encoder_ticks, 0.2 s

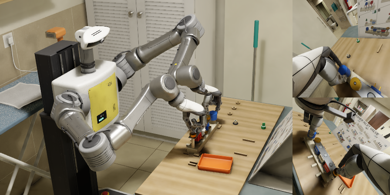R joints 75 55 -47 125 69 -84 54, 605 -94 116, 3 2 -100, 87 48 4, 0, tips 17 41 134, 18 60 135, 7 47 81, -11 44 72. L joints 117 46 -99 116 95 -101 150, 597 121 89, 2 4 -100, -45 -89 -4, 17, tips 15 -27 134, 16 -71 135, 7 -49 68, -11 -47 60. Torso joints 533. Base. Camera 1184 -1476 954, -45 79 -42, 88 47 -6
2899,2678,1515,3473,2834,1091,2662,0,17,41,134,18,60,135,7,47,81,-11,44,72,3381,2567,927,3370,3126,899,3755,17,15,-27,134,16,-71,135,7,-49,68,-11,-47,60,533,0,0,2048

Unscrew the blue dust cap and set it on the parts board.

2898,2679,1515,3474,2832,1091,2661,9,15,30,135,17,68,135,7,47,81,-11,43,71,3402,2568,914,3366,3139,908,3747,2,14,-41,131,18,-58,132,7,-49,68,-11,-47,60,533,0,0,2048
